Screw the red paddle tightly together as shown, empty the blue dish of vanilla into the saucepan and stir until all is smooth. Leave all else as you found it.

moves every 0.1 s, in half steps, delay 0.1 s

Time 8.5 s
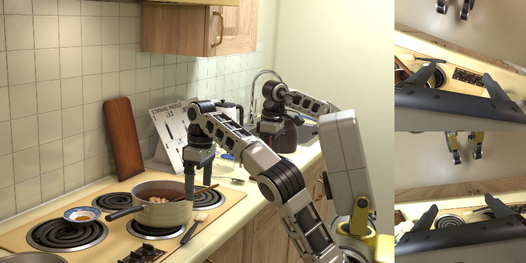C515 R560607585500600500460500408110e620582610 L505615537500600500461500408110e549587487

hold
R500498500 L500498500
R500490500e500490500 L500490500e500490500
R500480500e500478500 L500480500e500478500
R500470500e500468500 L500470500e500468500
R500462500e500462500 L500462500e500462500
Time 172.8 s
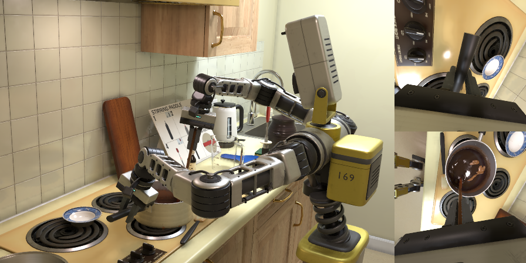C515 R496608615481598505402481498009e561565657 L452646558463591520423458548023e510596486

R429508479507478516500
R437510447496482516500
R464508426487488510500
R495504419483492504500
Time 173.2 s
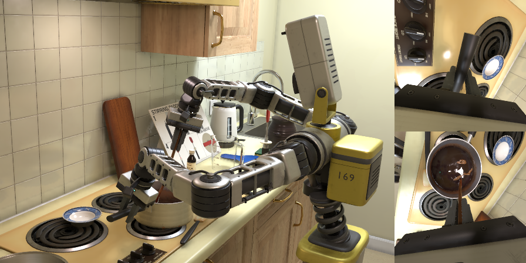C515 R483609609471595506405472483009e557568646 L452646558463591520423458548023e510596486

R532500424483494495500
R561500442485494490500
R576500480491498484500
R580496514498500482500
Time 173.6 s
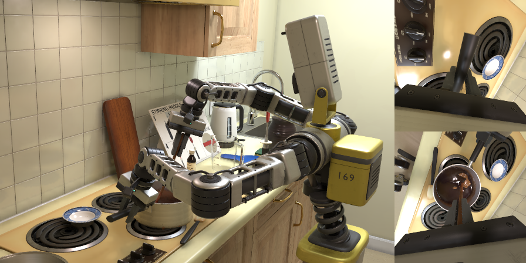C515 R491608596472596498406472481009e558567648 L452646558463591520423458548023e510596486

R563496548507502483500
R537498570513502490500
R500502577514504497500
R466504570514504503500
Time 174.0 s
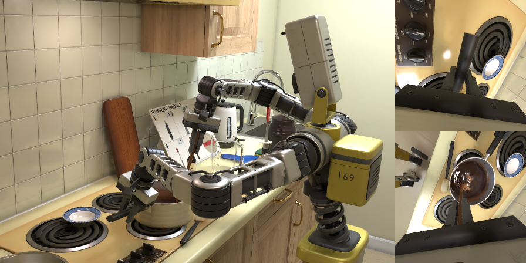C515 R501607607479598502404480481009e562565658 L452646558463591520423458548023e510596486

R436506544510502508500
R422504513503502514500
R426506480500502515500
R440506451495498513500
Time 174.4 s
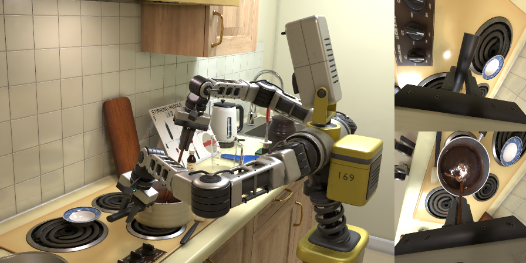C515 R488609614474596506405476482009e559567652 L452646558463591520423458548023e510596486

R470502428491496507500
R503498422487496501500
R541496434487496495500
R566496457491498490500
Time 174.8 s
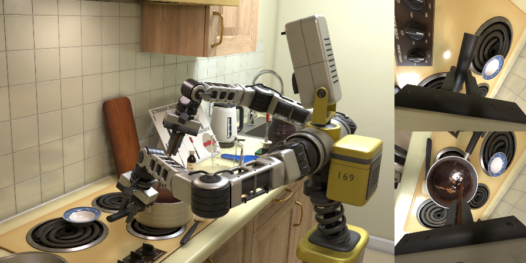C515 R484609600471596499406471482009e557568645 L452646558463591520423458548023e510596486

R576494493497498486500
R574494525504500484500
R558496555510502485500
R536500572514504486500
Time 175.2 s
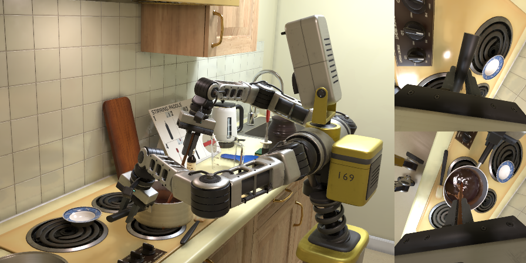C515 R498607600475597498405475481009e561566656 L452646559463591520423458548023e510596486

R500504577515504489500
R467508569516504493500
R438512542513504499500
R422514513508504507500
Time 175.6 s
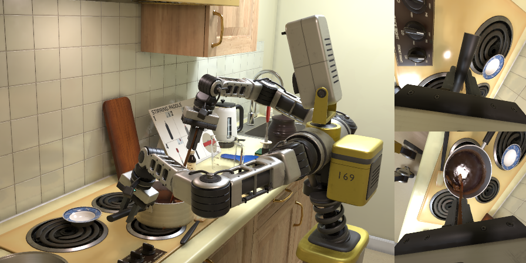C515 R496607614476597505404477481009e561566657 L452646559463591519423458548023e510596486

R425510473498500512500
R442504445491498512500
R475502426489496506500
R511500423487496499500
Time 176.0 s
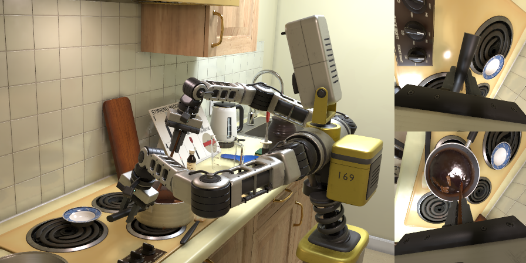C515 R483609607470595503406471482009e557569646 L452646559463591520423459548023e510596486

R545498440488496493500
R568494464492498488500
R575494499500500485500
R570494523506500485500
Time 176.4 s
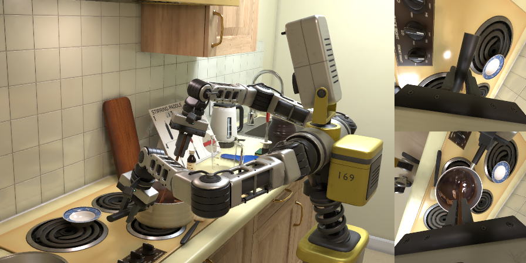C515 R493608596475597496405475482009e558567650 L452646559463591520423459548023e510596486

R544496524
hold
R507506505
hold
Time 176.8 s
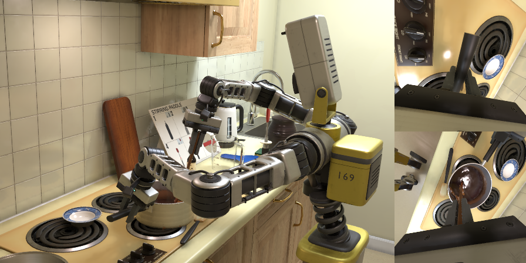C515 R500607600477597497405476481009e560566655 L452646559463591520423459548023e510596486

hold
hold
hold
hold
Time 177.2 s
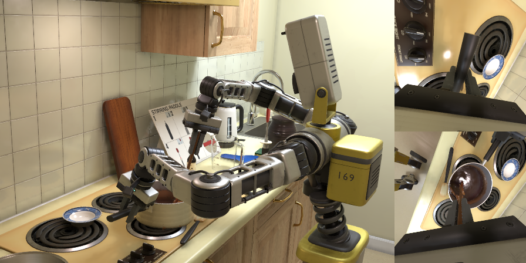C515 R501607600477597497405477481009e560566655 L452646559463591520423459548023e510596486

hold
hold
hold
hold
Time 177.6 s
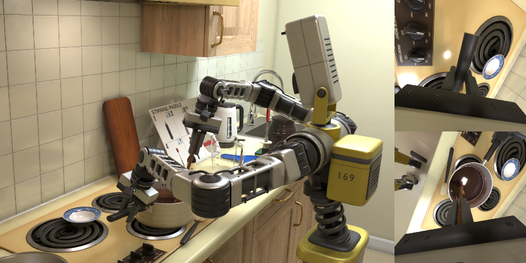C515 R501607600477597497405477481009e560566655 L452646559463591520423459548023e510596486

hold
hold
hold
hold
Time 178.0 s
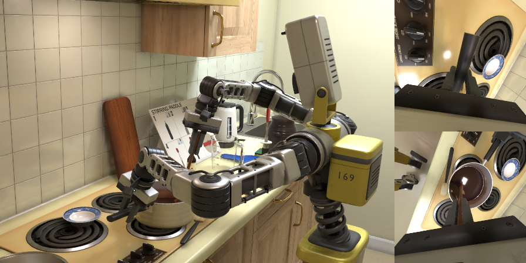C515 R501607600477597497404477481009e560566655 L452646559463591520423459548023e510596486

hold
hold
hold
hold
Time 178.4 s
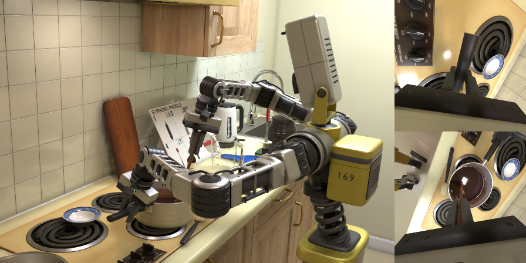C515 R501607600477597497404477481009e560566655 L452646559463591520423459548023e510596486

hold
hold
hold
hold
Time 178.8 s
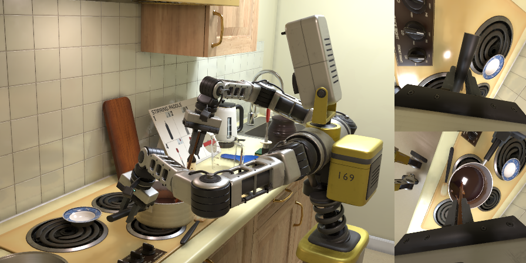C515 R501607600477597497404477481009e560566655 L452646559463591520423459548023e510596486

hold
hold
hold
hold
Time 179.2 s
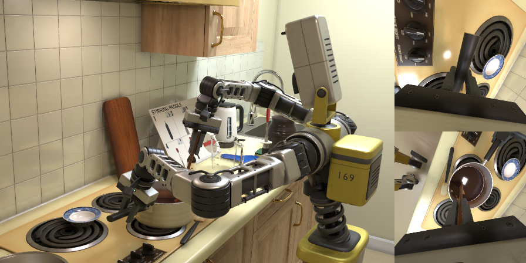C515 R501607600477597497404477481009e560566655 L452646559463591520423459548023e510596486

hold
hold
hold
hold
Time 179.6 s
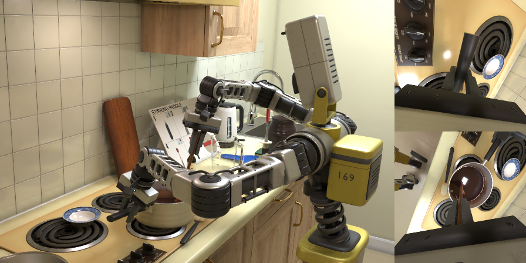C515 R501607600477597497404477481009e560566655 L452646559463591520423459548023e510596486

hold
hold
hold
hold
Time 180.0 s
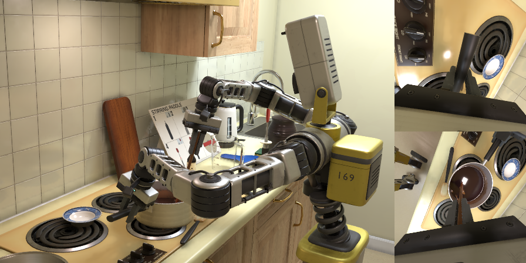C515 R501607600477597497404477481009e560566655 L452646559463591520423459548023e510596486

hold
hold
hold
R493492523492500488500
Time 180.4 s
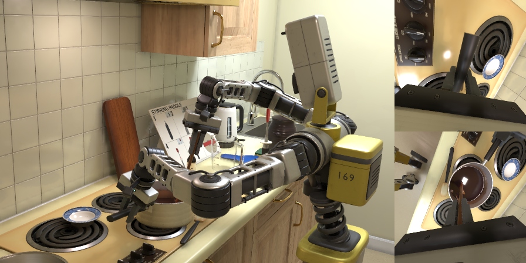C515 R501607600477597497404477481009e560566655 L452646559463591520423459548023e510596486

R485480539482498485500
R487472529484498487500
R490472503
R489478485501500498500
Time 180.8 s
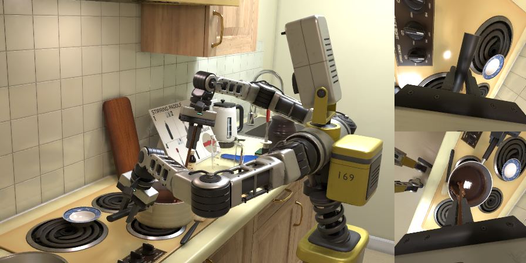C515 R498603605484598487403482482009e560567656 L452646559463591520423459548023e510596486

R485490479499500502500
R481498482497500503500
R483502483496500505500
R487502484497500503500
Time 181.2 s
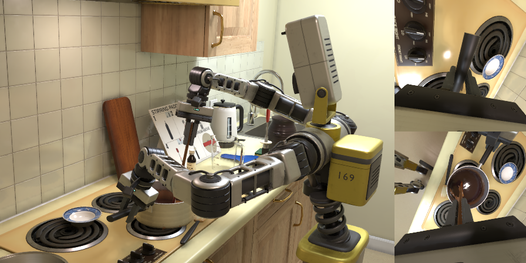C515 R495601601483598486403481482009e559567652 L452646559463591520423458548023e510596486

R492502488497498501500
R494500493
R495500496499500502500
hold
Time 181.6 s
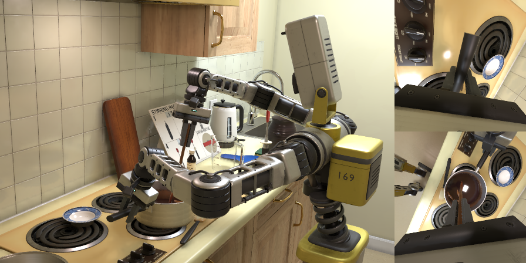C515 R493601599482597484404480482009e558567650 L452646559463591520423458548023e510596486

hold
hold
hold
hold
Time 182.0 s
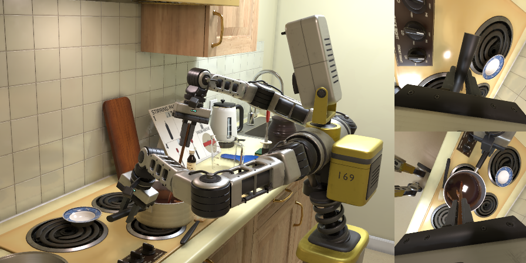C515 R493601599482597484404479482009e558567650 L452646559463591520423458548023e510596486

hold
hold
hold
hold
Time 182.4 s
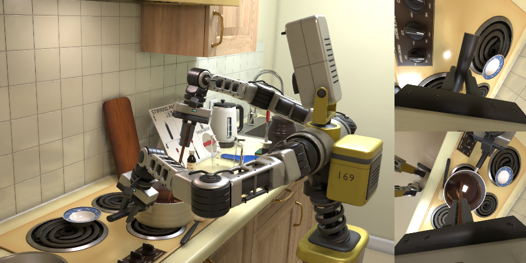C515 R493601599482597484404479482009e558567650 L452646559463591520423458548023e510596486

hold
hold
hold
hold
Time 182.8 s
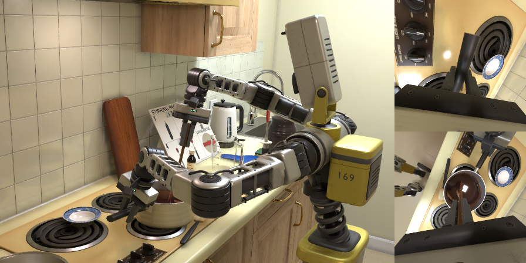C515 R493601599482597484404479482009e558567650 L452646559463591520423458548023e510596486

hold
hold
hold
hold
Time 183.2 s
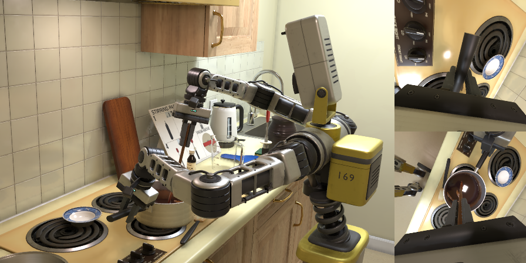C515 R493601599482597484404479482009e558567650 L452646559463591520423458548023e510596486

hold
hold
hold
hold
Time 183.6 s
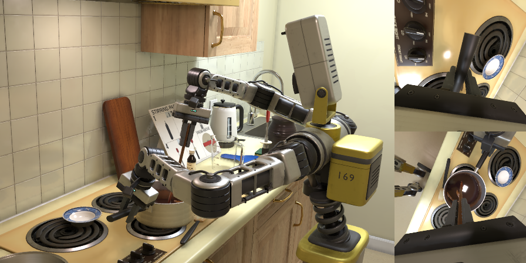C515 R493601599482597484404479482009e558567650 L452646559463591520423458548023e510596486

hold
hold
hold
hold
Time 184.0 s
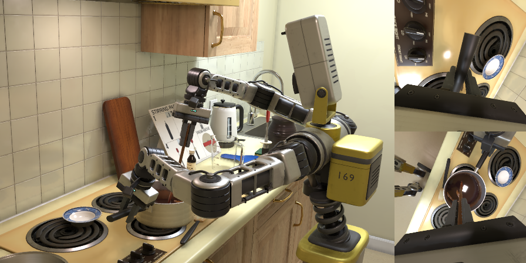C515 R493601599482597484404479482009e558567650 L452646559463591520423458548023e510596486

hold
hold
hold
hold
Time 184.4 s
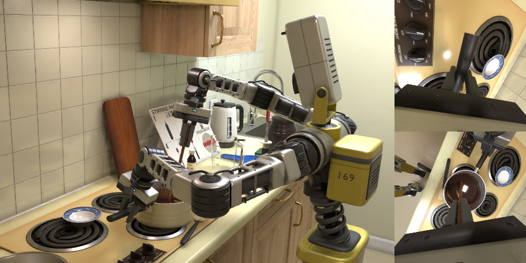C515 R493601599482597484404479482009e558567650 L452646559463591520423458548023e510596486

hold
R503502499
R519506507505502498500
R536510518510502495500
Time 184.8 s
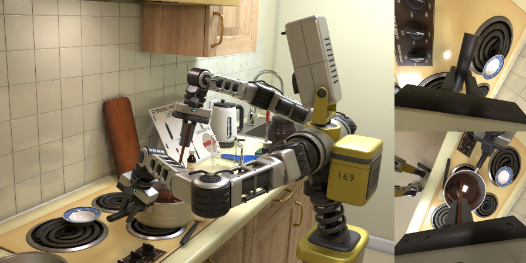C515 R494601599482597485404479482009e559567651 L452646559463591520423458548023e510596486

R543504527508502495500
R543498532507500494500
R544496536505500493500
R540500535505500493500
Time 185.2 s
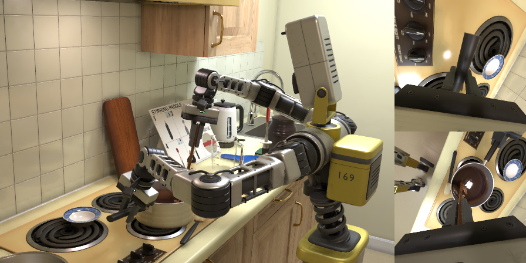C515 R503602605485598491403484482009e562566659 L452646559463591520423458548023e510596486

R524520520504500495500
R510538506
R502536501
hold
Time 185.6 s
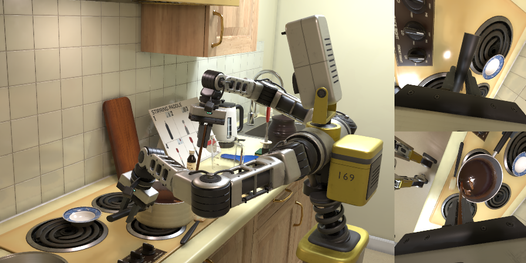C515 R508605609486599493403485482009e564568664 L452645559463591520423458548023e510596487

R497500501
R496478500
R489476500
R482488502502500501500
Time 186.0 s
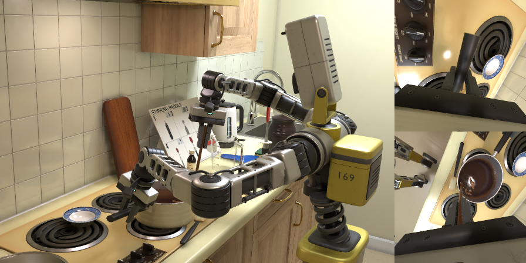C515 R507603609488599493403486482009e563566662 L452646559463591520423458548023e510596486

R487516501
R496536500
R500532500
hold
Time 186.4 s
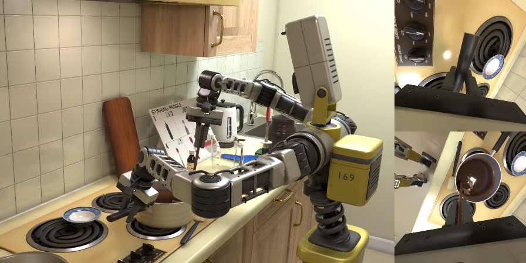C515 R505605609486599494403485482009e563568662 L452645559463591519423458548023e510596487

R496502500
R494480504
R489478523503502499500
R485486539506502502500
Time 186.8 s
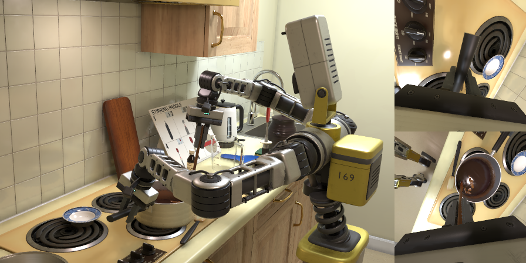C515 R505603610487599494403486482009e563566662 L452646559463591520423459548023e510596486

R488514532
R496536511
R501534503
hold
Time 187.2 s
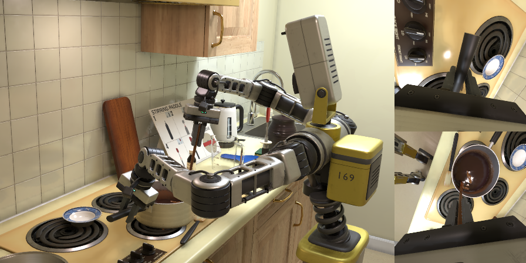C515 R503606615485599495403484482009e564568664 L452646559463591520423458548023e510596487

R499496502
R496476500
R489474502503500499500
R482486502
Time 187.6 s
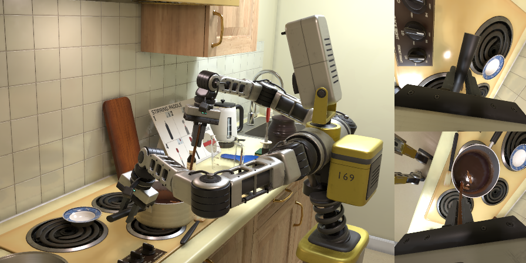C515 R502604615485599496403485482009e563567662 L452646558463591520423459548023e510596486

R487514501501500503500
R496536500
R500534500e504510512
hold
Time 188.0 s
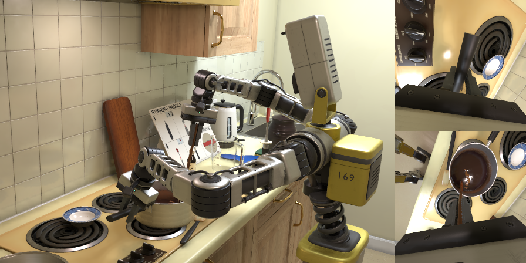C515 R501606615484599497403484482009e563568663 L452645558463591519423458548023e510596487

R496498499
R498476495
R505474472496500499500
R514484452493498497500
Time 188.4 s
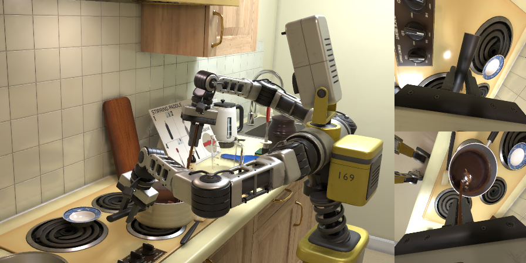C515 R500604614484599496403484482009e563566661 L452646558463591520423459548023e510596486

R513514462494498498500
R506538485
R502534501
hold
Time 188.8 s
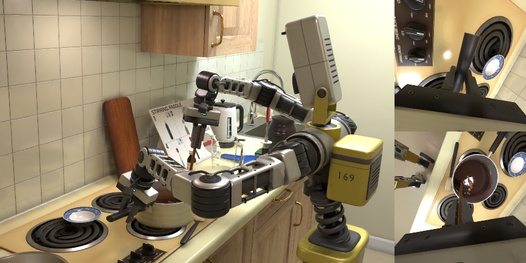C515 R503606608485599493403484482009e562567661 L452645558463591519423458548023e510596487

R497500501
R494480498
R488478493498500499500
R482488491
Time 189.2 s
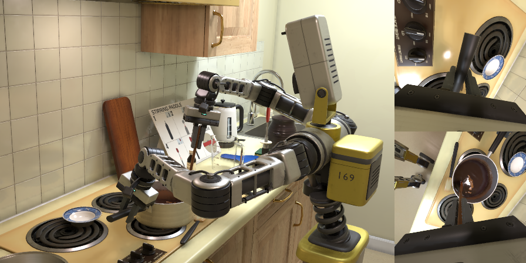C515 R502604608485599493403484482009e562566659 L452646558463591520423459548023e510596486

R487516495499500502500
R494536498
R499532502
R499522502
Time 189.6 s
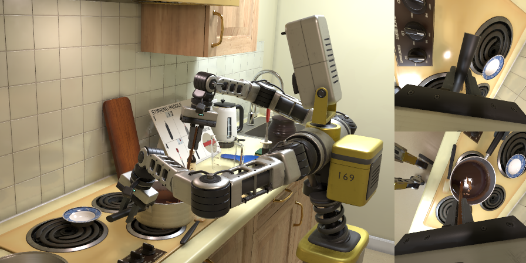C515 R500606607484598492403482482009e561568659 L452645558463591519423458548023e510596487

R497502501
R494482504
R488478525504500500500
R484486545507502503500
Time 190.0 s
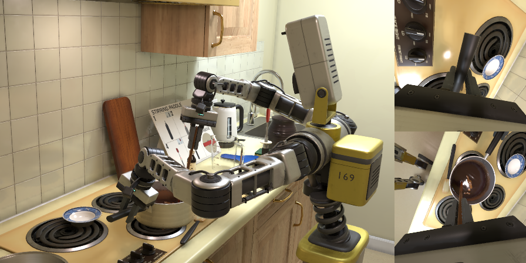C515 R499604608484598492403483482009e561566658 L452646558463591520423458548023e510596486

R490514537
R497536514
R501534503
R500520500
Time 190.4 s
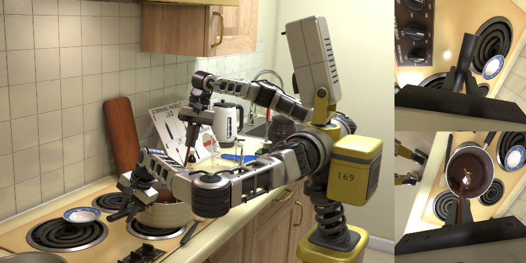C515 R498606614482598496403482482009e562568661 L452645558463591519423458548023e510596487

R498498499
R494478493
R486476471496498500500
R477484444492498503500
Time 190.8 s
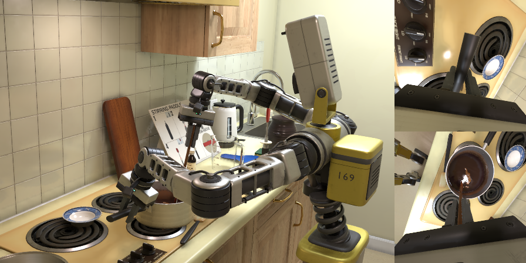C515 R497604613483598495403482483009e561567658 L452646558463591520423459548023e510596486

R473496432492498505500
R474504434492498503500
R484518459495500502500
R495530485497500501500
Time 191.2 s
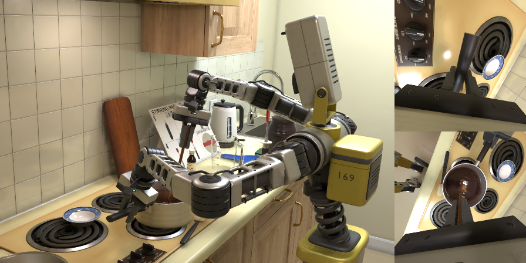C515 R492604599481598489404479482009e557568648 L452646558463591520423459548023e510596486

R500528500
R501522503
R499518502
hold
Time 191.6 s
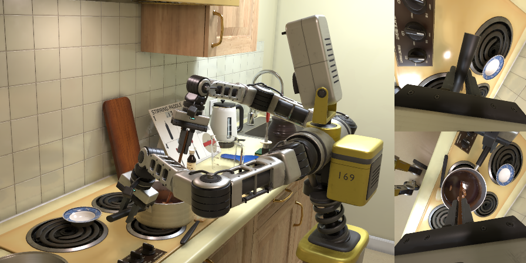C515 R492607598479597488404477483009e557569650 L452646558463591520423459548023e510596486

hold
hold
hold
hold
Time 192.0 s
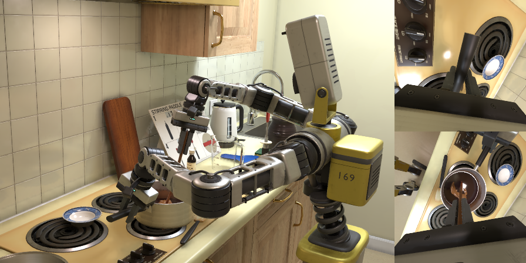C515 R492607598479597488404477483009e558569650 L452646558463591520423459548023e510596486

hold
hold
hold
hold
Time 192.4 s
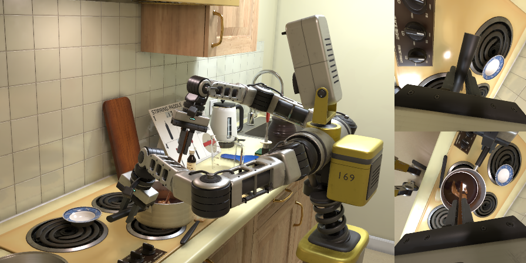C515 R491607598478597488404476483009e558569650 L452646558463591520423459548023e510596486

R503514503
hold
hold
R502516501
